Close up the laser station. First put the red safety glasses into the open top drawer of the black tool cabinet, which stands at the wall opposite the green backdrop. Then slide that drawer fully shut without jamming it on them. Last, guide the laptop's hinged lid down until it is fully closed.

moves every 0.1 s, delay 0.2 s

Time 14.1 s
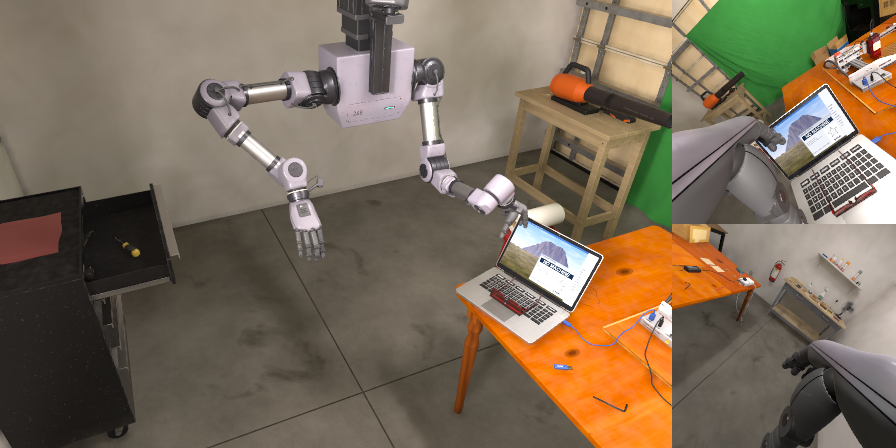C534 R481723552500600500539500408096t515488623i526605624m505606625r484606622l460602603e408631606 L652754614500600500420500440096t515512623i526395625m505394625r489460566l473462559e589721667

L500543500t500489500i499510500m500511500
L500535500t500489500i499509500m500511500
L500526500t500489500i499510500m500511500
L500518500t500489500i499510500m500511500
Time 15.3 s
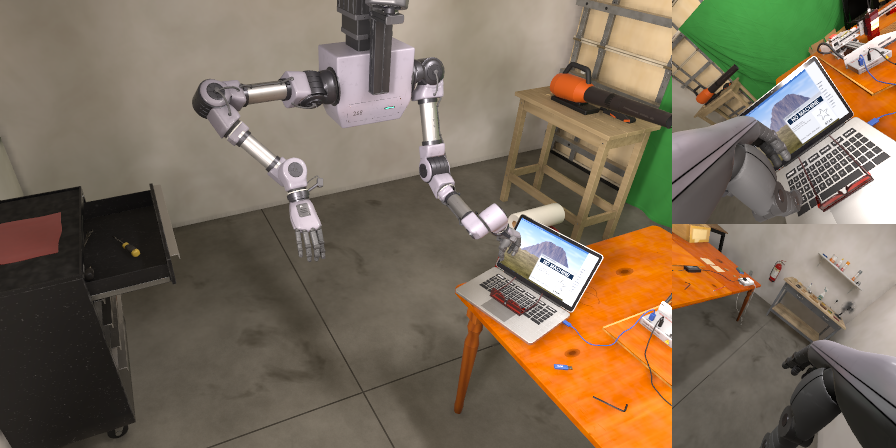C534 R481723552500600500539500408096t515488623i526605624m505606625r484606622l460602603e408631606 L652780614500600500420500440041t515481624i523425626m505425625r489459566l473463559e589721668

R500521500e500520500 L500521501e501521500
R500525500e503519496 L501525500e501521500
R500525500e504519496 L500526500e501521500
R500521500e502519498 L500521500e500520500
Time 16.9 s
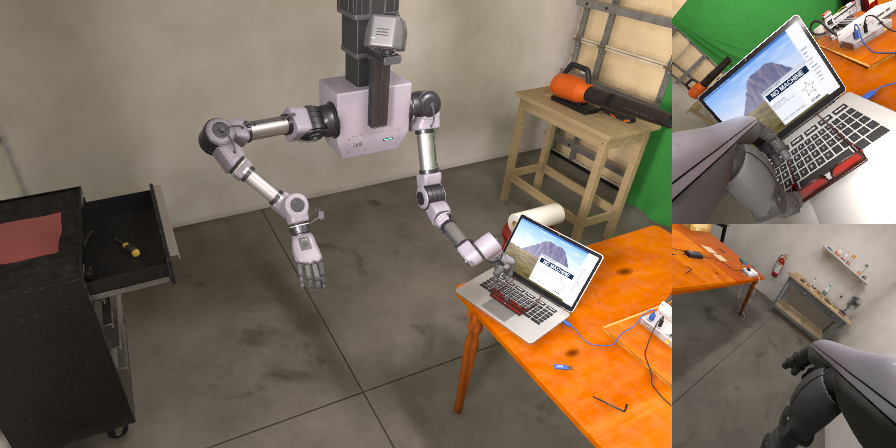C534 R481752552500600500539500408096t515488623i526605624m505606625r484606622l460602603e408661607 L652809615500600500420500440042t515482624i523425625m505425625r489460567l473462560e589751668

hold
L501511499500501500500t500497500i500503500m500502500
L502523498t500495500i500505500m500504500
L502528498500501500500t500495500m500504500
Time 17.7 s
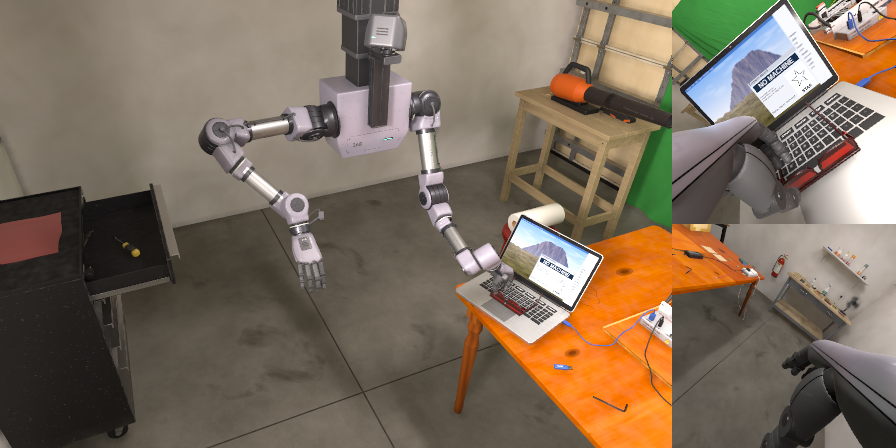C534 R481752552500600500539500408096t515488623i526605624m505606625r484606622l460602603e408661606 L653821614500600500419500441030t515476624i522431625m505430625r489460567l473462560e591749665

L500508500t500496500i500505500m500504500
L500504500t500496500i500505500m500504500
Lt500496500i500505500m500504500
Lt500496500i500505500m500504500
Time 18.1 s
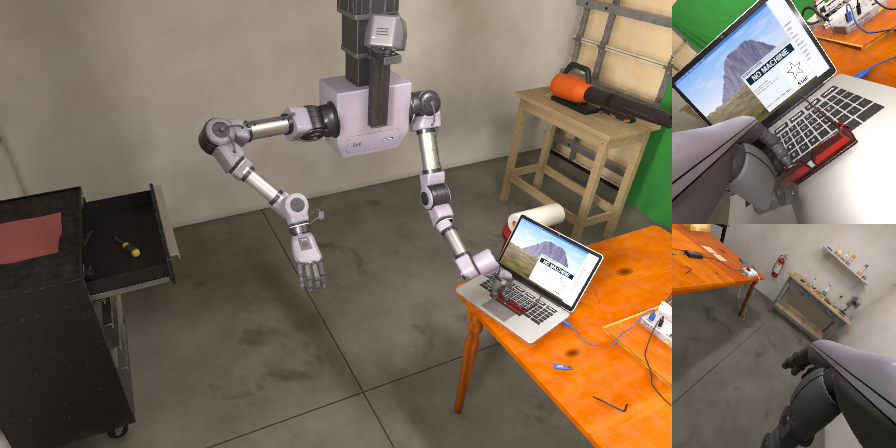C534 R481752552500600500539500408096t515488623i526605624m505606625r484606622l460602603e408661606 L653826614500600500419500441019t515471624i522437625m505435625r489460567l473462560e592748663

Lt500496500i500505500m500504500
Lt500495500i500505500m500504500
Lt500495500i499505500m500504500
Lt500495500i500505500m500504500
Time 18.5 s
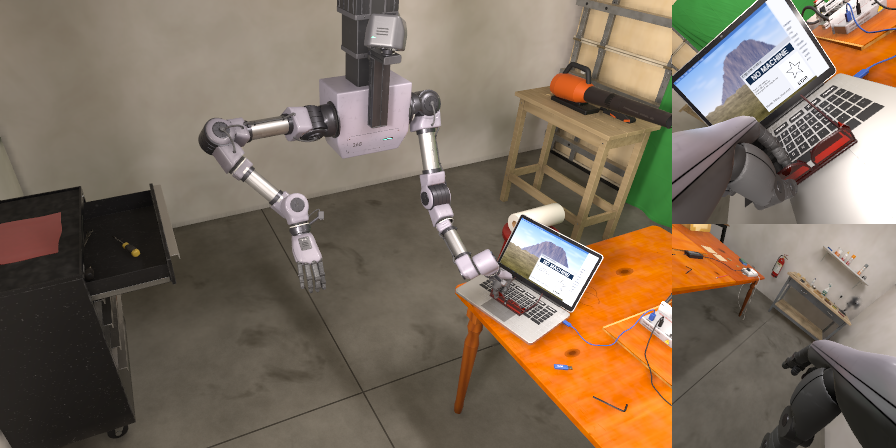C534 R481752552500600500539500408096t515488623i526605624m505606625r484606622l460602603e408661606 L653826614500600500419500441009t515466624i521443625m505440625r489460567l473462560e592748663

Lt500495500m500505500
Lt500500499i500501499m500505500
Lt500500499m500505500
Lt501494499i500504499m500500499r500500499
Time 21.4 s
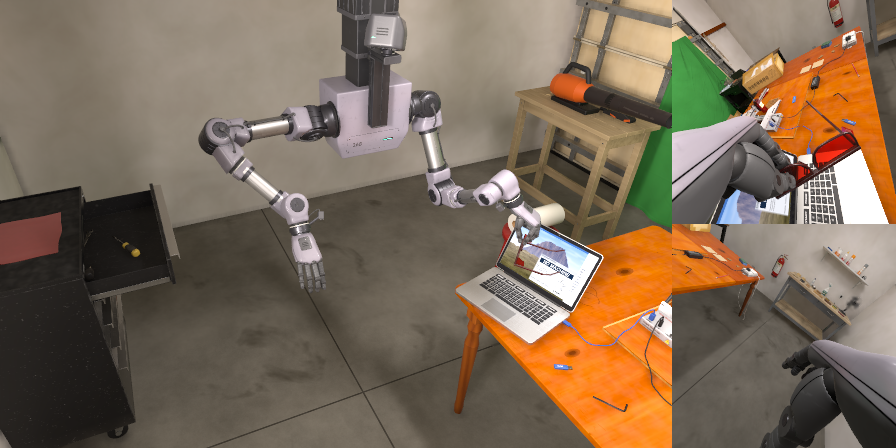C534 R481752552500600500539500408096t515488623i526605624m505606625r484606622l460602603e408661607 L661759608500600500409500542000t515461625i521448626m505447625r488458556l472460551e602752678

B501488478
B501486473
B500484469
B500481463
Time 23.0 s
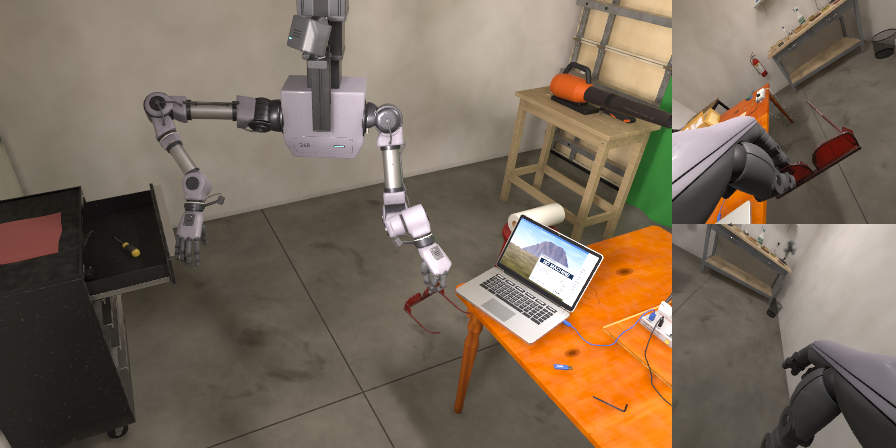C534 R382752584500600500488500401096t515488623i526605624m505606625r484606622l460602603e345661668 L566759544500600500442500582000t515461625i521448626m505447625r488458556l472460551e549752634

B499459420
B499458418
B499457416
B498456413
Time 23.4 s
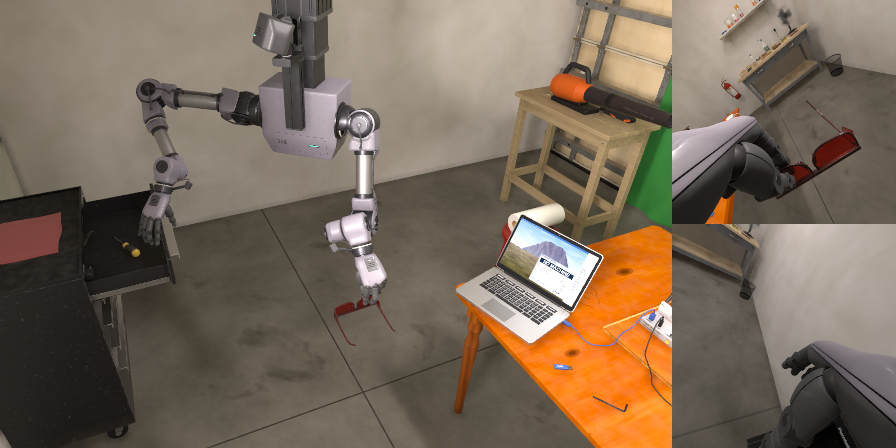C534 R345752615500600500466500406096t515488623i526605624m505606625r484606622l460602603e329661705 L514759532500600500463500593000t515461625i521448626m505447625r488458556l472460551e519752624

B498456413
B498455412
B499455413
B499455412
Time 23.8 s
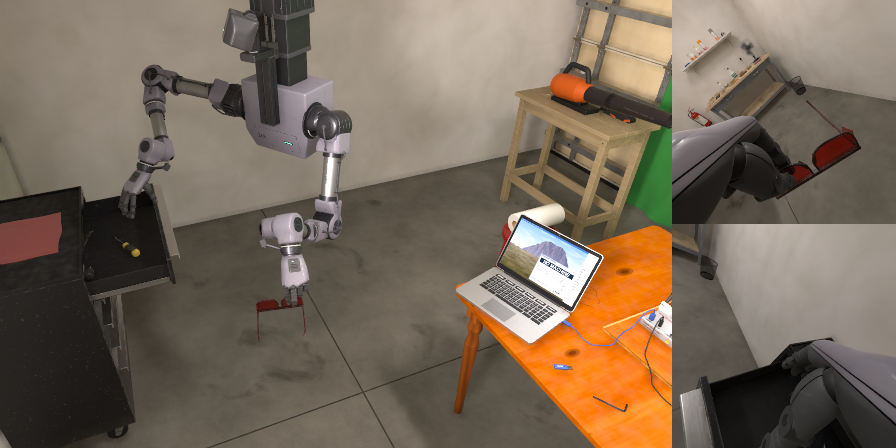C534 R314752657500600500443500418096t515488623i526605624m505606625r484606622l460602603e322661748 L457759534500600500488500599000t515461625i521448626m505447625r488458556l472460551e485752621

B499456413
B498456414
B498456415
B498456414
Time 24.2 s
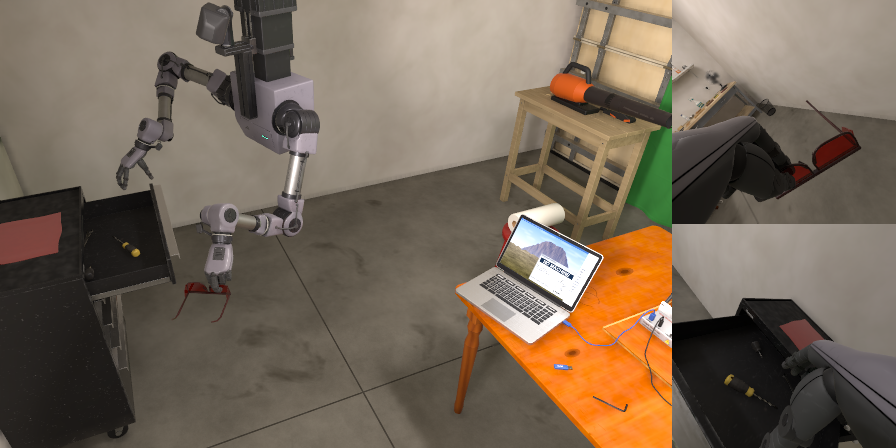C534 R295752707500600500423500436096t515488623i526605624m505606625r484606622l460602603e326661793 L400759551500600500514500599000t515461625i521448626m505447625r488458556l472460551e450752628

Li499510496m500504498r500499499l500499499 B499458417
B499458417
B499459421
B499460422
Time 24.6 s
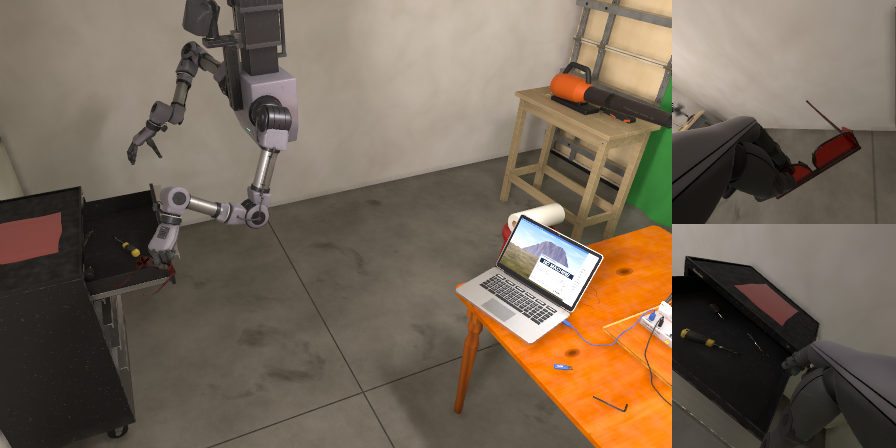C534 R289752759500600500409500458096t515488623i526605624m505606625r484606622l460602603e341661834 L351759581500600500539500592000t515461625i521448626m505447625r488458556l472460551e419752643

B499462425
B499463428
B499464431
B500466433
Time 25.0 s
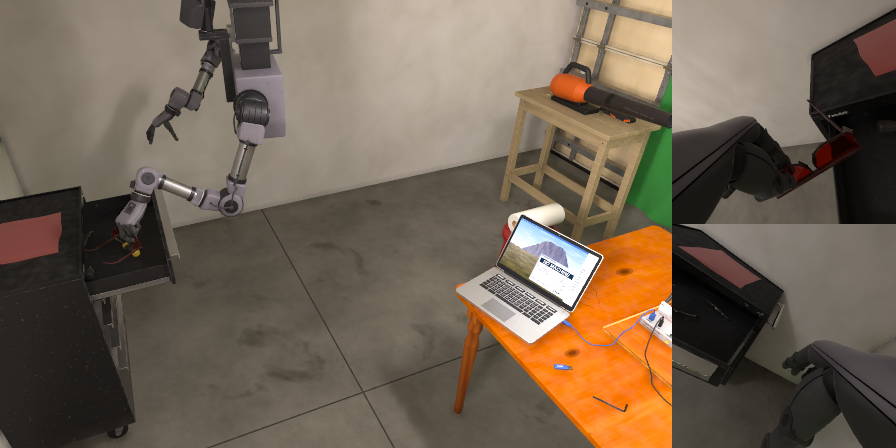C534 R294752801500600500403500477096t515488623i526605624m505606625r484606622l460602603e364661867 L318759614500600500557500582000t515461625i521448626m505447625r488457555l472460550e395752663

B500468436
B500470441
B500472445
L500500499500500500500 B500473448
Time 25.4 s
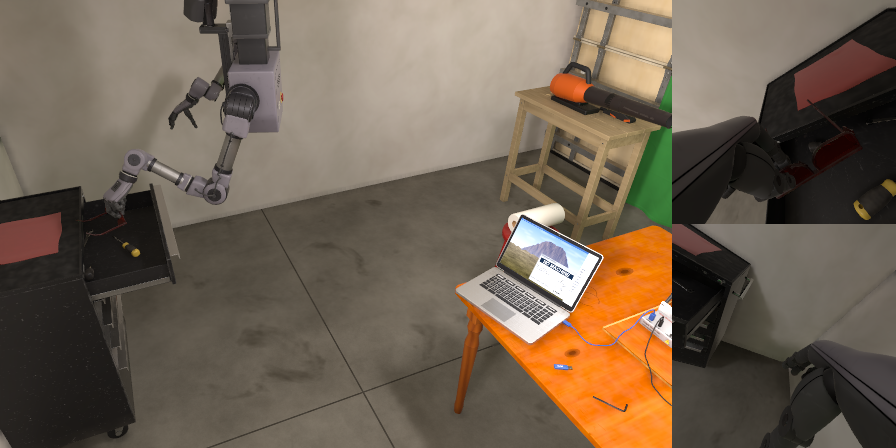C534 R310752845500600500400500500096t515488623i526605624m505606625r484606622l460602603e389661891 L290759658500600500574500567000t515461625i521448626m505447625r488457555l472460550e378752685

B500475451
B500477456
B500480461
B500482465
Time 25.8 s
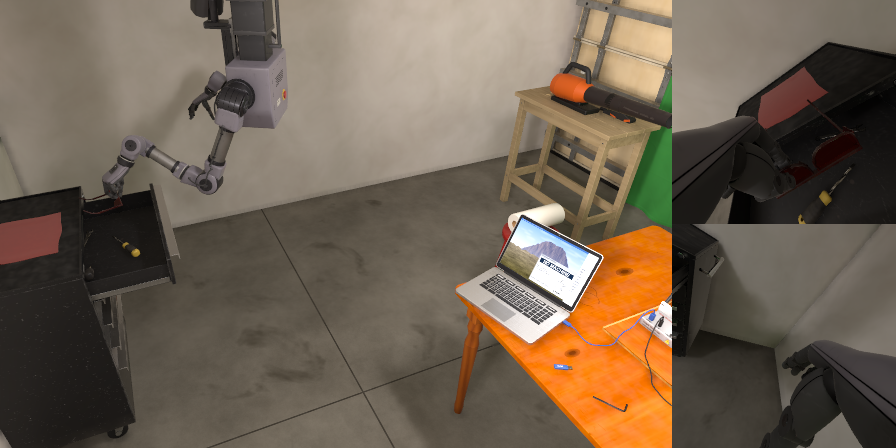C534 R327752873500600500401500516096t515488623i526605624m505606625r484606622l460602603e412661906 L278759691500600500584500554000t515461625i521448626m505447625r488457555l472460550e369752704

B500485469
B500487475
B500490480
B500492485
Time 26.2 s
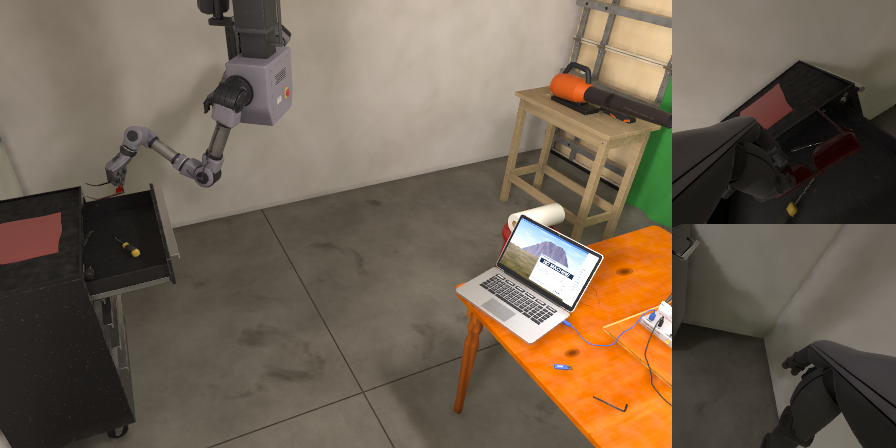C534 R340752890500600500404500527096t515488623i526605624m505606625r484606622l460602603e429661913 L272759715500600500589500545000t515461625i521448626m505447625r488457555l472460550e364752717

B501494489
B501497494
hold
hold
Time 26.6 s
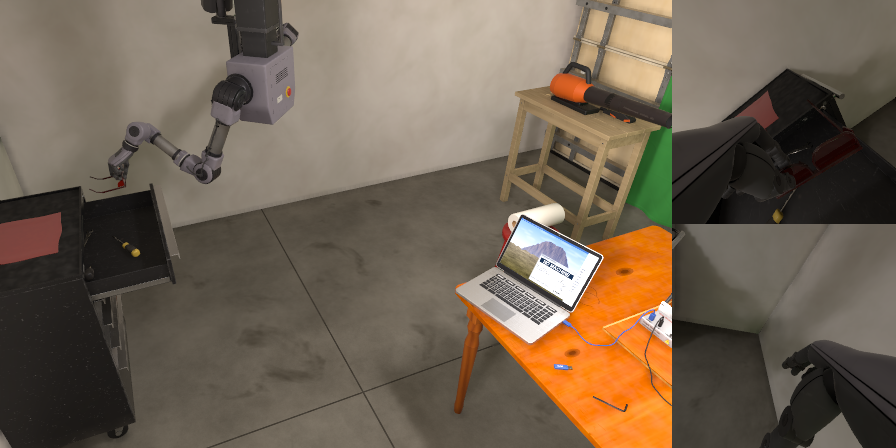C534 R347752897500600500405500531096t515488623i526605624m505606625r484606622l460602603e436661916 L271759725500600500592500540000t515461625i521448626m505447625r488457555l472460550e362752724

hold
hold
L500513500
L500527500500499500500
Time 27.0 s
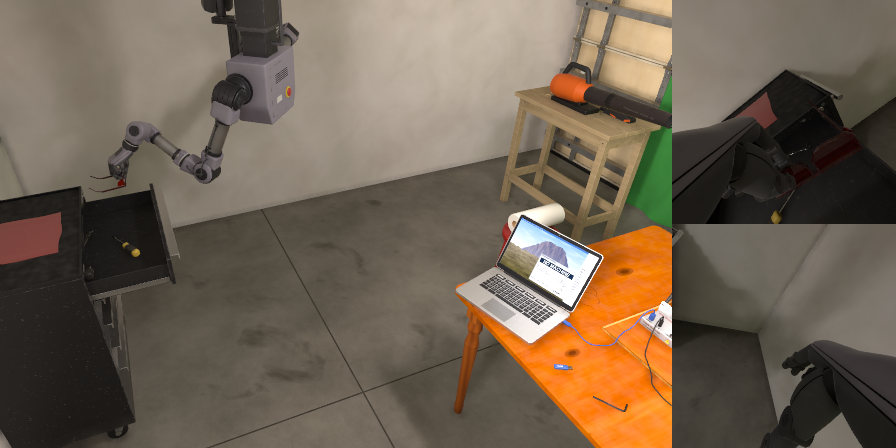C534 R348752898500600500405500532096t515488623i526605624m505606625r484606622l460602603e437661916 L270759726500600500592500540000t515461625i521448626m505447625r488457555l472460550e362752724

L501539500
L501546500500498500500
L501550499
L501550500501498501500
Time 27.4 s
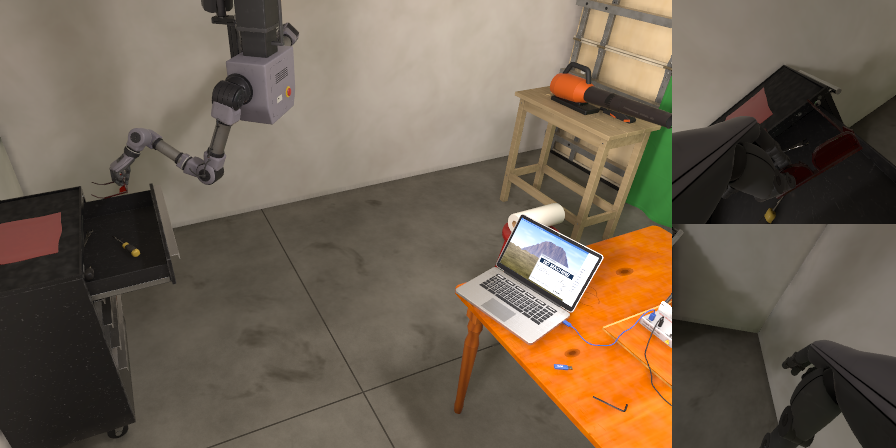C534 R348752898500600500405500532096t515488623i526605624m505606625r484606622l460602603e437661916 L270767726500600500591500541000t515461625i521448626m505447625r488457555l472460550e366753723

L501549500
L501550500
L500545500
L500536500
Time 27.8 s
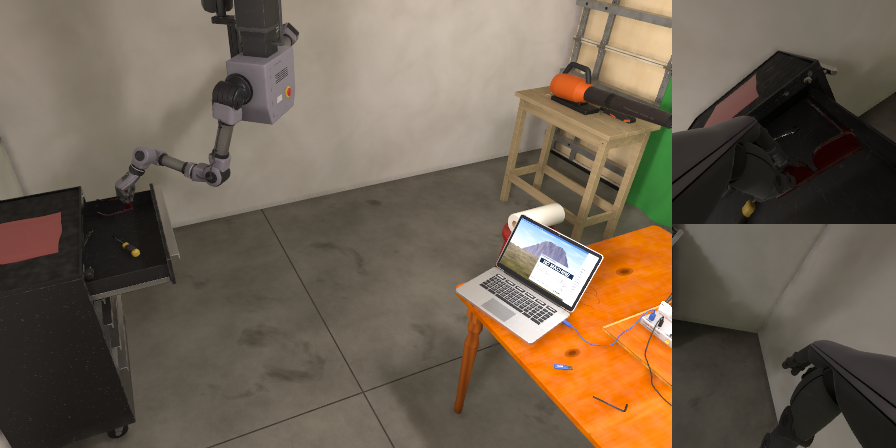C534 R348752898500600500405500532096t515488623i526605624m505606625r484606622l460602603e437661916 L270791726500600500590500543000t515461625i521448626m505447625r488457555l472460550e372755723

L500527500
L500518500
L500508500
hold
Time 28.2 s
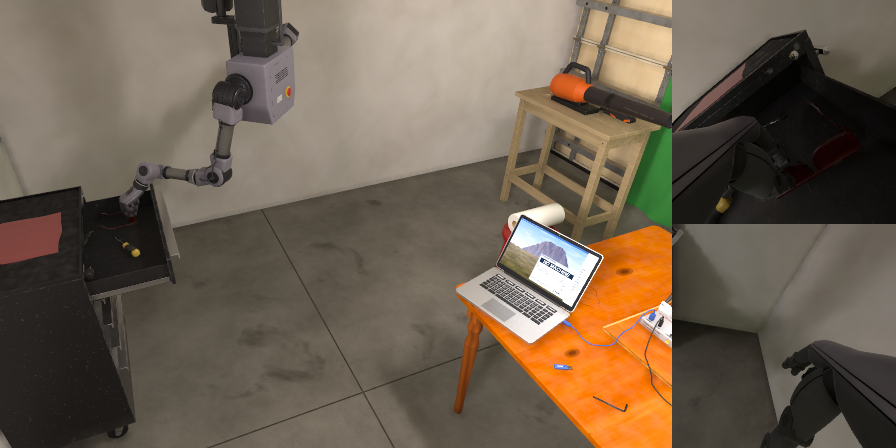C534 R348752898500600500405500532096t515488623i526605624m505606625r484606622l460602603e437661916 L271807726500600500590500543000t515461625i521448626m505447625r488457555l472460550e374755724

hold
hold
L500501500
L500504500
L500505500
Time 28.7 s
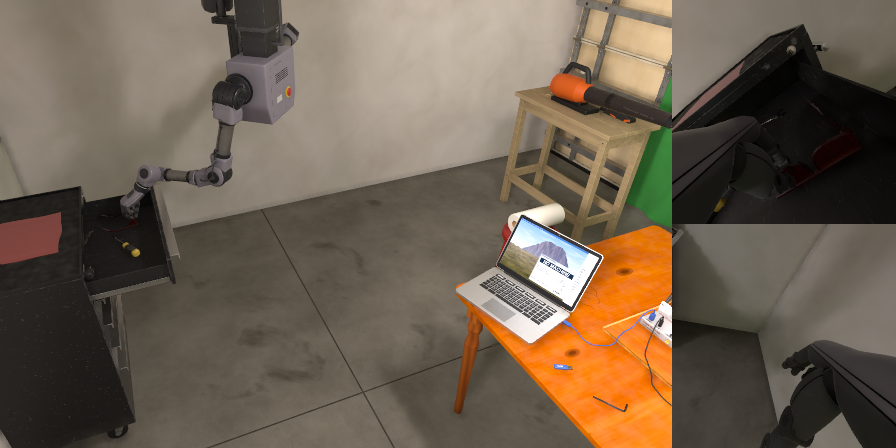C534 R348752898500600500405500532096t515488623i526605624m505606625r484606622l460602603e437661916 L271809726500600500590500543000t515461625i521448626m505447625r488457555l472460550e374756724

L499505500
L499505500
L500506500
L500506500
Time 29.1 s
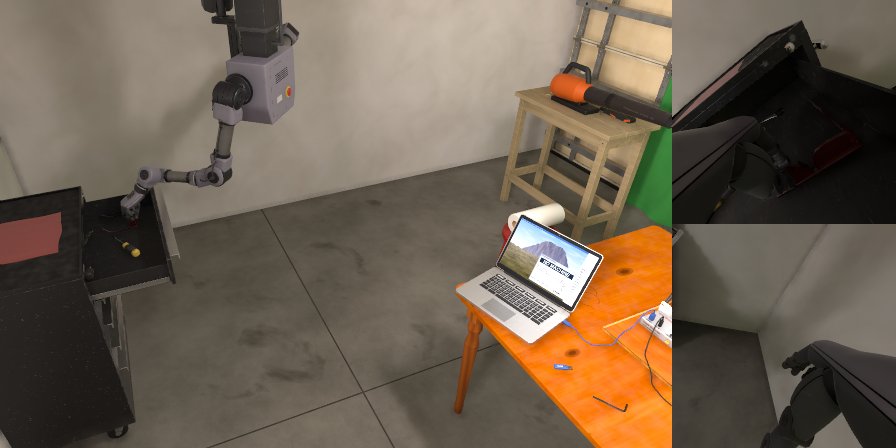C534 R348752898500600500405500532096t515488623i526605624m505606625r484606622l460602603e437661916 L271811726500600500590500543000t515461625i521448626m505446625r488457555l472460550e373755724

L500506500
L501500500
hold
hold
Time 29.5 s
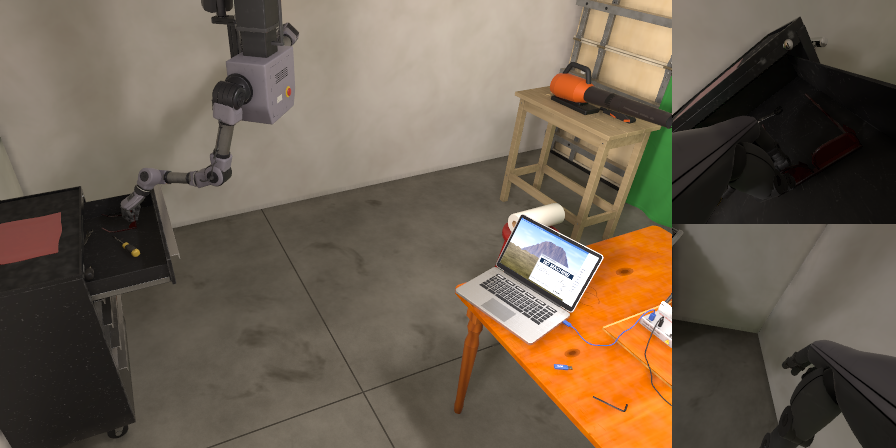C534 R347752898500600500405500532096t515488623i526605624m505606625r484606622l460602603e437661916 L270813726499600500590500543000t514461625i521449626m505447625r488457555l472460550e373755725

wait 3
L500500500t502491497i500505498m500502499
L500499500t500498500i500501500m500501500
Lt500501500i500499500m500499500
L500498499
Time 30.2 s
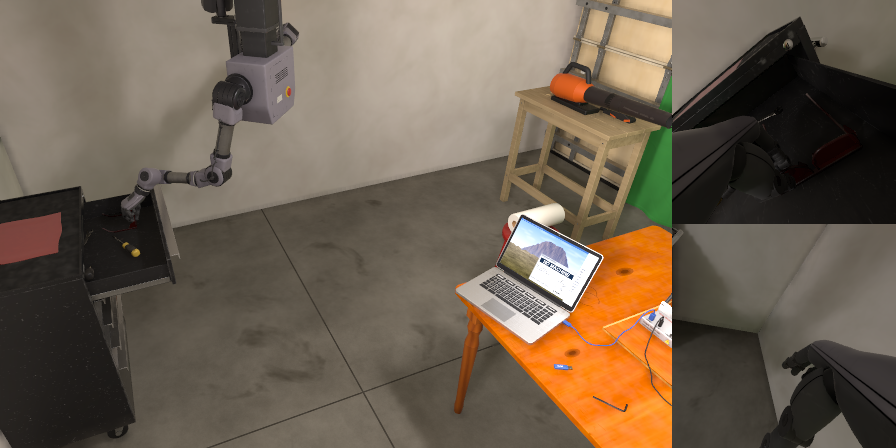C534 R348752898500600500405500532096t515488623i526605624m505606625r484606622l460602603e437661916 L271813726500600500590500543000t514461625i521448626m505446625r488457555l472460550e373755725

Lt500501499i500499499m500499499
L500498500i500495501m500498500
Lt501502499i501491501m500496500
L500498500t501505500i501486500m500493501r500502504l500501503
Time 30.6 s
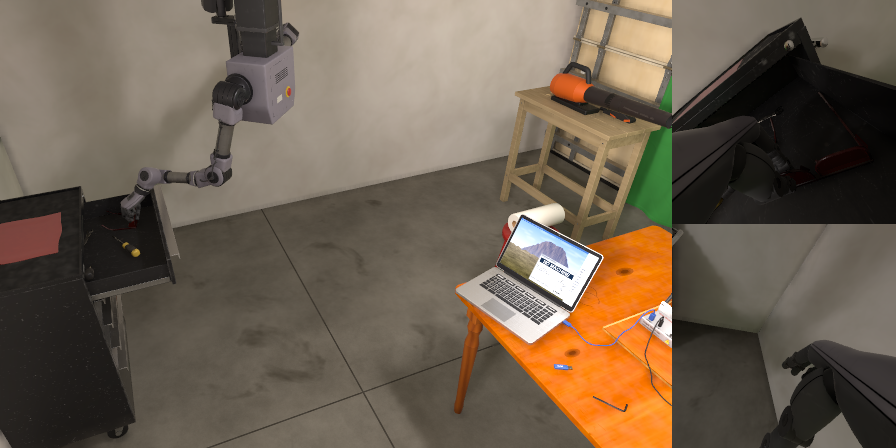C534 R348752898500600500405500532096t515488623i526605624m505606625r484606622l460602603e437661916 L271812726500600500590500543002t514465625i521450625m505445625r488457555l472460550e373755724

L500498500t501508500i501488498m500490501r500503506l501503505
L500497500t500509500i501489499m500489500r500502508l501502506
L500490500t500508500i501490500m500491500l500501505
L500481500t500505500m500495500r500500504l500500504
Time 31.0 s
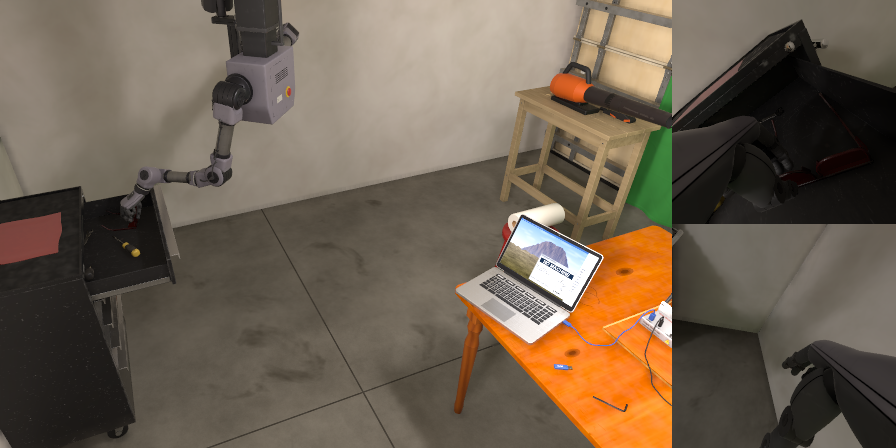C534 R348752898500600500405500532096t515488623i526605624m505606625r484606622l460602603e437661916 L271811726500600500590500543018t515470625i522438625m505436626r489460560l473462554e374755724

L500467500499500501500t500502500m500499500
L500455500499501502500r500500502
L503449500498501504500
L508451497497500505500
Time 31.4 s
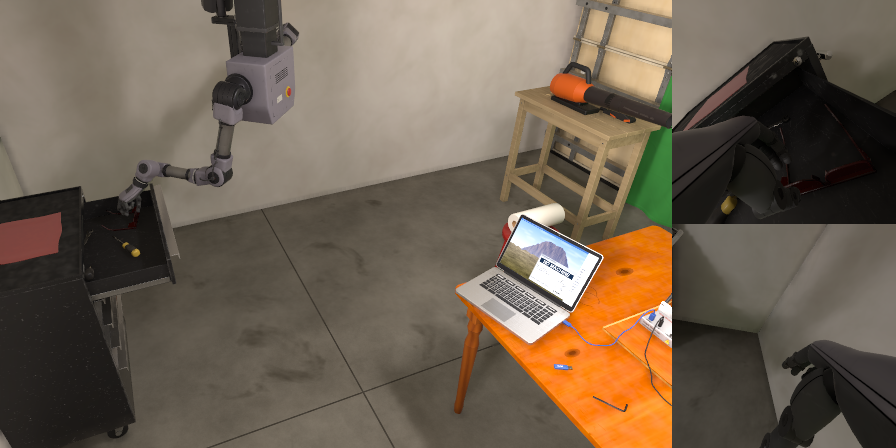C534 R348752898500600500405500532096t515488623i526605624m505606625r484606622l460602603e437661916 L271800726499600500590501543031t515476625i523430626m505430625r489460565l473462559e374756724

L522463492497500506500
L536475487497501506500
L547488483497501506500
L549496482497501506500
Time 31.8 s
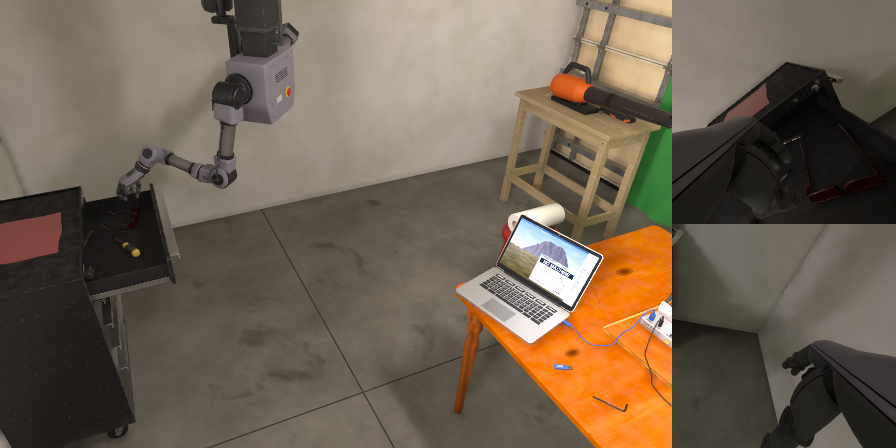C534 R347752898500600500405500532096t515488623i526605624m505606625r484606622l460602603e437661916 L276782723490599496590511542031t515476625i523430626m505430625r489460566l473462559e379757722

L549500481497501507500
L550501480497500507500
L550502481497500506500
L548502482497501506500
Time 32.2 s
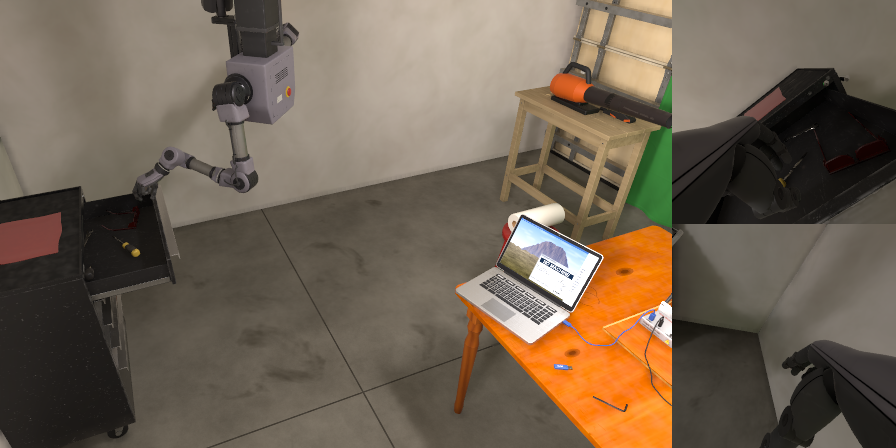C534 R347752898500600500405500532096t515488623i526605624m505606625r484606622l460602603e437661916 L297779715480598492589521540031t515476625i523430626m505430625r489460566l473462559e403757713

L548501482497501507500
L549501480497501507500
L548504481497500506500
L546509482497500506500
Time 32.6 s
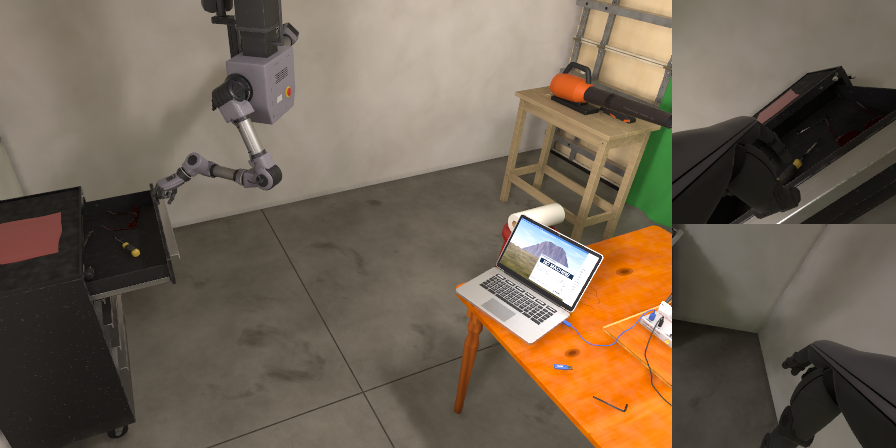C534 R348752898500600500405500532096t515488623i526605624m505606625r484606622l460602603e437661916 L318779707471595487587532538031t515476625i523430626m505430625r489460566l473462559e429747702

L539523486497501506500
L529535489497501506500
L518541494498501506500
L507540498499501506500
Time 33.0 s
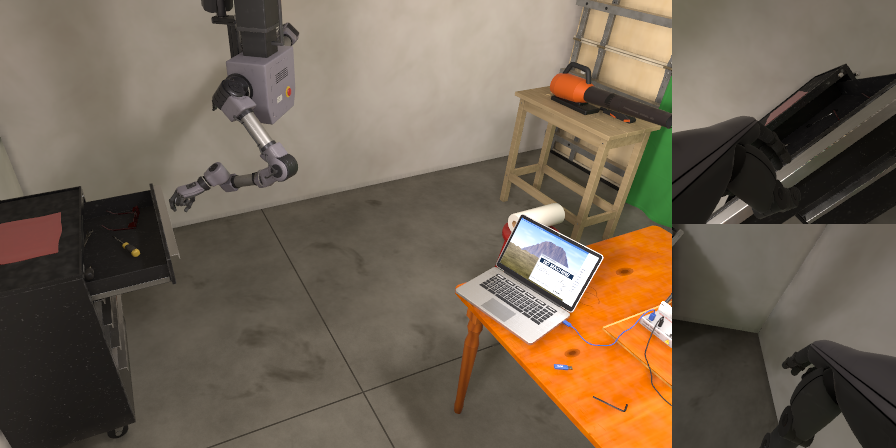C534 R348752898500600500405500532096t515488623i526605624m505606625r484606622l460602603e437661916 L336786700462591483584542535031t515476625i523430626m505430625r489460566l473462559e447730689

L502534500499500505500
L500525500499500503500
L500513500
L500504500
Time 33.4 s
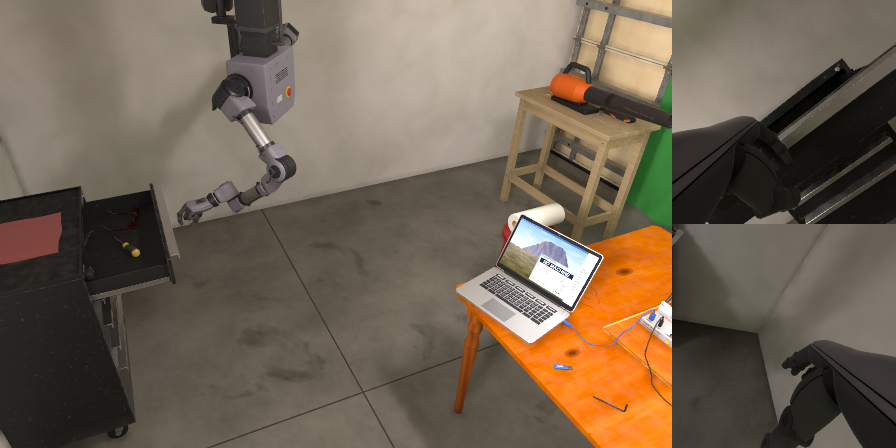C534 R348752898500600500405500532096t515488623i526605624m505606625r484606622l460602603e437661916 L339800699455587481580549534031t515476625i523430626m505430625r489460566l473462559e445731688

hold
hold
L491499496
L483499493500500501500
L476499490
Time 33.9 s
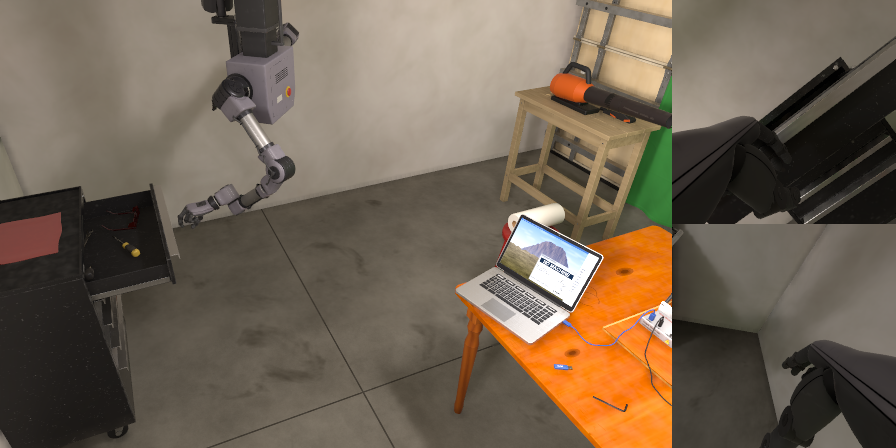C534 R348752898500600500405500532096t515488623i526605624m505606625r484606622l460602603e437661916 L339804699454587480580550534031t515476625i523430626m505430625r489460566l473462559e444732689

L474499489
L470499488
L462499485m500494502
L455500481m500492503
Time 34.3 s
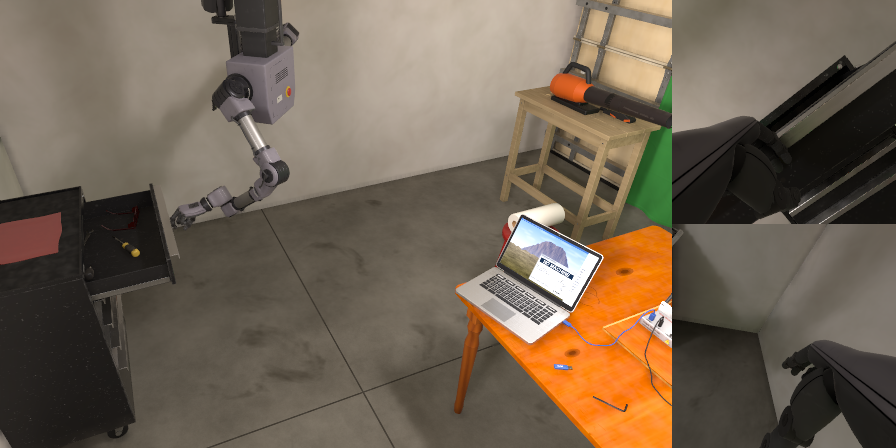C534 R348752898500600500405500532096t515488623i526605624m505606625r484606622l460602603e437661916 L331803695454586481580550533028t515476625i523430626m505436624r489460566l473462559e437735685

L451500480m500491503
L451499480m500490503
L451499480m500490502
L451499480
